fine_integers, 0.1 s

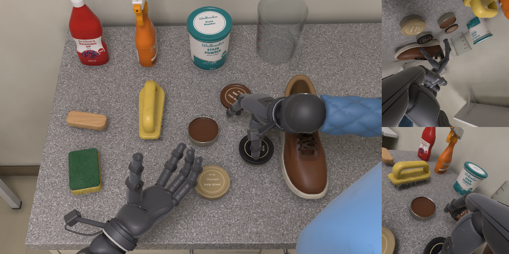R 413 -288 70, 8 17 -98, 91 -42 1, 96, tips 16 -11 122, 29 103 124, 6 105 124, -13 40 65. L 419 -67 232, 18 -61 77, 16 79 59, 95, tips 17 9 123, 29 -102 125, 6 -103 125, -18 -102 121. Camera 95 163 932, 40 -37 -84, -70 -71 -2
41255,-28764,7036,-25517,-16372,-2513,9600,1629,-1118,12237,2873,10278,12442,560,10464,12444,-1317,4047,6483,41950,-6697,23239,6538,2296,-965,9462,1675,860,12292,2869,-10245,12472,560,-10259,12492,-1753,-10199,12141

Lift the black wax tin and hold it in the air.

38209,-30037,6280,-25910,-16447,-1439,9600,1640,-1158,12262,2856,10498,12446,560,10498,12440,-1316,4047,6683,41260,-5974,22515,6539,2320,-889,9477,1710,891,12296,2830,-10264,12478,560,-10195,12488,-1764,-10219,12137
